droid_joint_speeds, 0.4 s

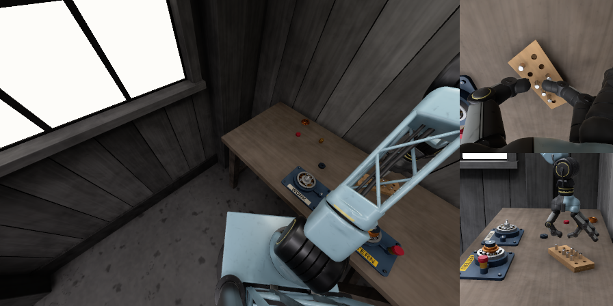R joints 40 41 -19 99 18 43 -13, 467 -552 946, -1 0 -100, 58 -81 -1, 19, tips 0 -23 158, 30 125 157, 0 20 160, -30 125 157. Torso joints 547. Base. Camera 12 209 1689, 58 5 -81, 9 -100 0

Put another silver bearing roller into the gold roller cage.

[0.08, 0.18, 0.02, -0.21, 0.02, 0.03, -0.01, 0.87, 0.000, 0.000, 0.000, 0.000, 0.000, 0.000, 0.000, 0.000, 0.000, 0.000, 0.000, 0.000, 0.000, 0.000, 0.000, 0.000]
